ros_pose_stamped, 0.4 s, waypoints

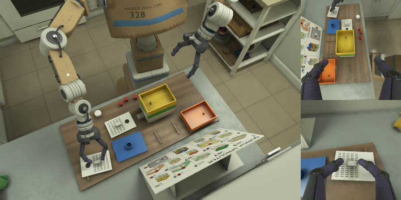R 667 -400 67, 68 0 -73, -1 -100 -1, 34, tips 0 -26 146, 0 25 147. L 440 35 271, 10 -53 -84, -99 -16 -1, 112, tips 0 65 146, 0 -64 147. Base. Camera 960 -238 988, -47 13 -87, 27 96 -1
right_pose: {position: {x: 0.6672, y: -0.4002, z: 0.0667}, orientation: {x: -0.930, y: 0.006, z: -0.367, w: 0.001}}
right_gripper: {position: 0.0343}
right_thumb: {thumb_x: 0.0000, thumb_y: -0.0256, thumb_z: 0.1458}
right_index: {index_x: 0.0000, index_y: 0.0253, index_z: 0.1469}
left_pose: {position: {x: 0.4403, y: 0.0352, z: 0.2710}, orientation: {x: 0.732, y: -0.621, z: 0.217, w: 0.178}}
left_gripper: {position: 0.1121}
left_thumb: {thumb_x: 0.0000, thumb_y: 0.0646, thumb_z: 0.1462}
left_index: {index_x: 0.0000, index_y: -0.0641, index_z: 0.1472}
base: {forward: 0.0000, left: 0.0000, turn_left: 0.000}

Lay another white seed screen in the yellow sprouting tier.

right_pose: {position: {x: 0.6689, y: -0.4015, z: 0.0643}, orientation: {x: -0.929, y: 0.009, z: -0.369, w: 0.000}}
right_gripper: {position: 0.0342}
right_thumb: {thumb_x: 0.0000, thumb_y: -0.0257, thumb_z: 0.1458}
right_index: {index_x: 0.0000, index_y: 0.0254, index_z: 0.1468}
left_pose: {position: {x: 0.4276, y: 0.0617, z: 0.2970}, orientation: {x: 0.732, y: -0.623, z: 0.212, w: 0.179}}
left_gripper: {position: 0.1119}
left_thumb: {thumb_x: 0.0000, thumb_y: 0.0651, thumb_z: 0.1463}
left_index: {index_x: 0.0000, index_y: -0.0647, index_z: 0.1470}
base: {forward: 0.0001, left: 0.0002, turn_left: 0.000}
